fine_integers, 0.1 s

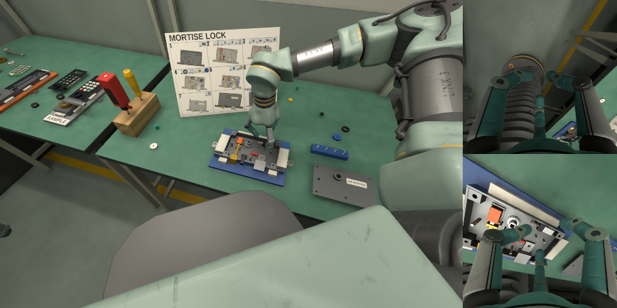R 451 -248 66, -2 -14 -99, -54 -83 12, 58, tips 0 -24 145, 38 22 147, -38 22 147. L 301 427 169, 0 0 -100, 94 33 0, 41, tips 0 21 147, 18 -11 147, -37 -22 146. Base. Camera 94 -20 540, 54 -17 -82, -29 -96 0
45053,-24754,6608,28824,-8503,340,5845,0,-2378,14520,3805,2223,14663,-3810,2166,14693,30079,42700,16946,-18168,-25602,34,4065,0,2059,14660,1844,-1081,14686,-3703,-2187,14637,0,0,0

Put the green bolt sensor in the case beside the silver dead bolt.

46021,-28484,7680,28397,-10170,152,5940,0,-3759,14610,3288,1940,14648,-3302,1889,14634,30081,42724,16938,-18166,-25601,29,4053,0,2053,14661,1908,-1081,14722,-3705,-2197,14631,-1,4,2
